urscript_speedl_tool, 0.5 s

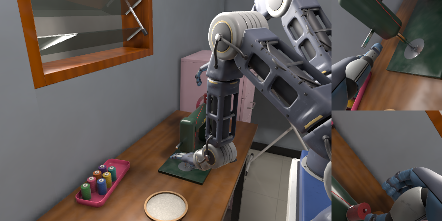R 178 301 1087, 0 100 0, -91 0 41, 46, tips 13 10 104, 18 69 105, 3 69 105, -10 70 102. L 85 531 742, -11 98 18, 51 21 -83, 23, tips 47 -87 62, 22 -118 85, 3 -129 86, -15 -122 82. Camera 608, 0 36 93, 100 0 0

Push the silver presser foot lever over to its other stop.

speedl(in_tool([0.000, 0.000, 0.000, 0.00, 0.00, 0.00]), a=5) # right
rq_move(108) # right
set_thumb([0.000, 0.000, 0.000]) # right
set_index([0.000, 0.000, 0.000]) # right
set_middle([0.000, 0.000, 0.000]) # right
set_ring([0.000, 0.000, 0.000]) # right
speedl(in_tool([0.006, -0.053, 0.011, 0.00, 0.00, 0.00]), a=5) # left
rq_move(181) # left
set_thumb([0.000, 0.000, 0.000]) # left
set_index([0.000, 0.000, 0.000]) # left
set_middle([0.000, 0.000, 0.000]) # left
set_ring([0.000, 0.000, 0.000]) # left
